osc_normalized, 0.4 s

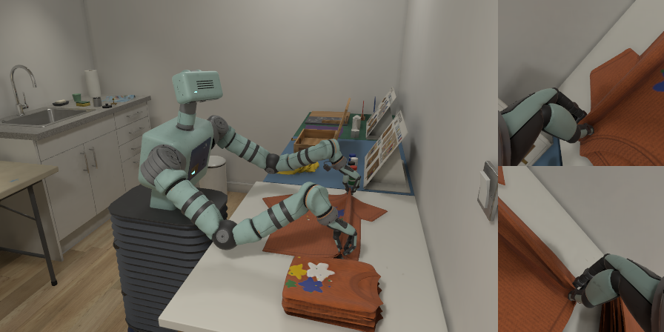R 693 -218 37, 2 0 -100, 100 -1 2, 0, tips 13 28 105, 18 41 105, 2 41 105. L 698 219 36, 2 0 -100, -100 1 -2, 0, tips 13 -28 105, 18 -41 105, 4 -38 106. Base. Camera 707 -1239 690, -27 90 -35, 96 28 -3

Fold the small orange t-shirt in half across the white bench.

[-0.007, -0.002, 0.174, -0.001, -0.030, -0.010, 1.00, 0.000, 0.000, 0.000, 0.000, 0.000, 0.000, 0.000, 0.000, 0.000, -0.009, 0.000, 0.177, -0.001, -0.027, -0.001, 0.99, 0.000, 0.000, 0.000, 0.000, 0.000, 0.000, 0.000, 0.000, 0.000, 0.000, 0.000, 0.000]
